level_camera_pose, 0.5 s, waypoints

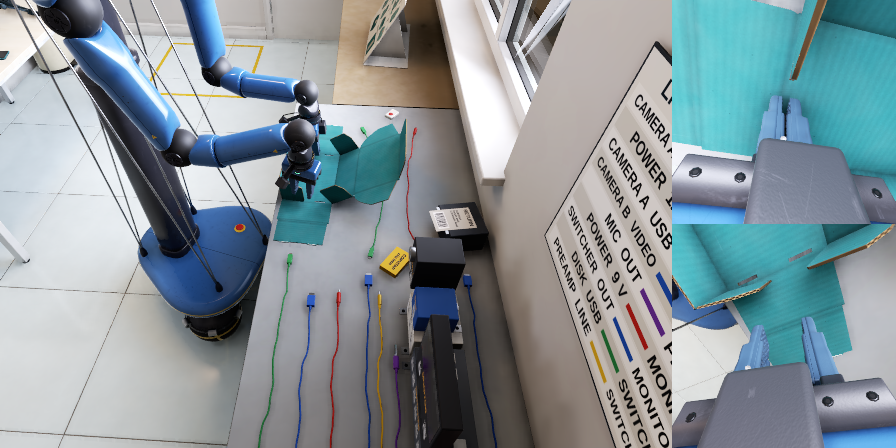R -87 874 886, -2 99 15, 94 7 -33, 36. L -62 963 1171, 10 100 -1, -10 0 -100, 6. Base. Camera 1720, 1 75 66, 100 -1 0
R478718471498599515594507467036 L485741543510600499490500400006 B500500500

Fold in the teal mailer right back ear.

R478721452504590543561532428011 L485741543510599495490496401000
